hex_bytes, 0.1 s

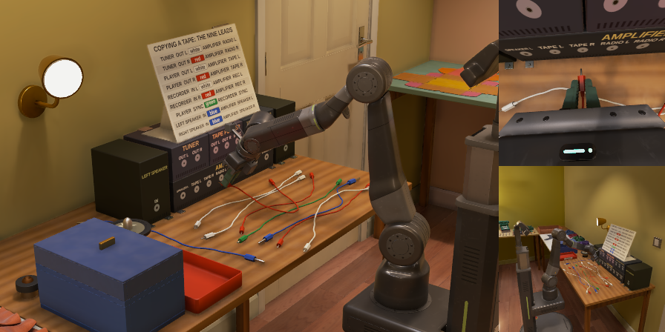R -69 867 2161, -44 84 32, 59 0 81, 11. Base. Camera 1738, 0 35 94, 100 1 0

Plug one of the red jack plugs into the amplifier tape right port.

83480986C7DB7F181CFFF800800800
